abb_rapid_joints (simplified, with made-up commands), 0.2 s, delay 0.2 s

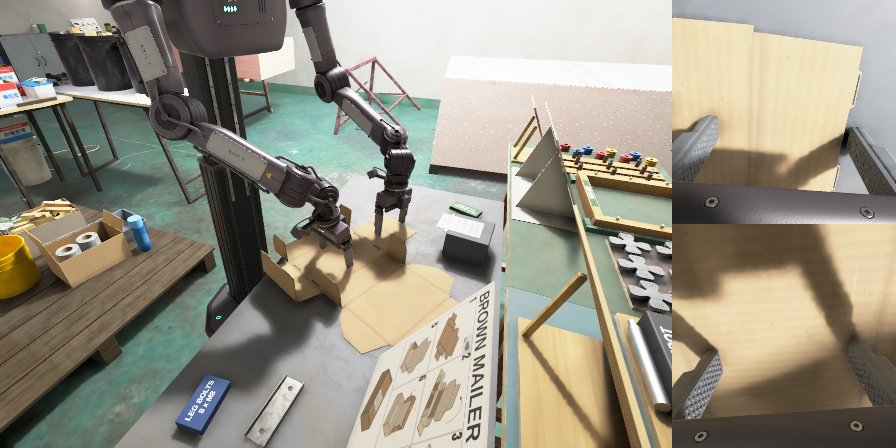R joints 22 5 -43 51 -43 -47 -9, 433 3 17, 1 22 -98, -100 5 0, 99. L joints 9 10 -8 62 -34 -65 34, 450 223 14, 0 -4 -100, 6 100 -4, 101. Torso joints 939. Base. Camera 951 -504 605, -59 58 -56, 70 71 0
T_ROB_R: MoveAbsJ [22.5,4.6,-43.2,51.5,-42.6,-47.0,-9.4], v10, fine, tool0;
T_ROB_R: g_MoveTo 99.0;
T_ROB_L: MoveAbsJ [8.6,10.5,-7.5,61.9,-33.8,-64.9,34.0], v10, fine, tool0;
T_ROB_L: g_MoveTo 101.2;
Set_torso [939.4];
Set_base [0.0,0.0,0.0];

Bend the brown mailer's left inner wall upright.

T_ROB_R: MoveAbsJ [22.6,4.2,-43.9,49.7,-41.2,-45.6,-10.4], v40, fine, tool0;
T_ROB_L: MoveAbsJ [8.3,9.4,-7.0,62.3,-34.5,-65.1,34.4], v30, fine, tool0;
T_ROB_L: g_MoveTo 100.3;
Set_torso [938.0];
Set_base [0.0,0.1,0.0];
